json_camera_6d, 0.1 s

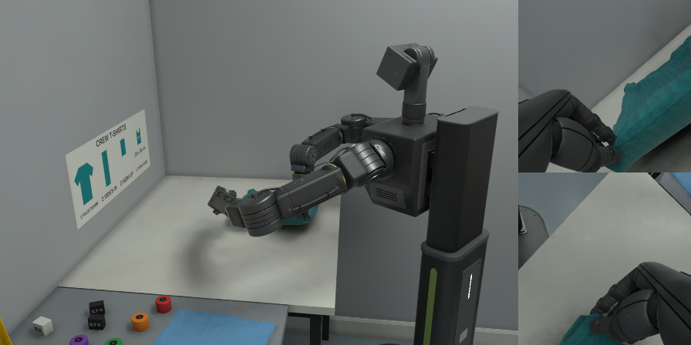R 154 139 1659, 14 72 68, -25 69 -67, 0, tips 12 33 105, 18 45 106, 1 44 106, -10 39 102, -23 40 92. L -90 130 1702, 4 67 74, -2 74 -67, 0, tips 12 -31 105, 18 -45 106, 1 -43 106, -11 -38 102, -23 -39 92. Base. Camera 775, -3 -94 -34
{"right": {"position": [0.154, 0.139, 1.659], "rotation": [0.957, 0.077, -0.278, -0.252, 0.695, -0.674], "gripper": 0.000, "thumb": [0.012, 0.033, 0.105], "index": [0.018, 0.045, 0.106], "middle": [0.001, 0.044, 0.106], "ring": [-0.010, 0.039, 0.102], "little": [-0.023, 0.040, 0.092]}, "left": {"position": [-0.090, 0.130, 1.702], "rotation": [0.999, -0.011, -0.040, -0.019, 0.739, -0.674], "gripper": 0.000, "thumb": [0.012, -0.031, 0.105], "index": [0.018, -0.045, 0.106], "middle": [0.001, -0.043, 0.106], "ring": [-0.011, -0.038, 0.102], "little": [-0.023, -0.039, 0.092]}, "base": [0.000, 0.000, 0.000]}

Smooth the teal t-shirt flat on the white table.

{"right": {"position": [0.152, 0.124, 1.644], "rotation": [0.957, 0.080, -0.278, -0.259, 0.663, -0.702], "gripper": 0.000, "thumb": [0.017, 0.069, 0.085], "index": [0.016, 0.025, 0.097], "middle": [0.004, 0.033, 0.100], "ring": [-0.011, 0.038, 0.103], "little": [-0.023, 0.040, 0.092]}, "left": {"position": [-0.093, 0.115, 1.687], "rotation": [0.999, -0.014, -0.032, -0.012, 0.720, -0.694], "gripper": 0.000, "thumb": [0.017, -0.067, 0.085], "index": [0.015, -0.022, 0.095], "middle": [0.005, -0.031, 0.099], "ring": [-0.011, -0.039, 0.102], "little": [-0.023, -0.040, 0.092]}, "base": [0.000, 0.000, 0.000]}
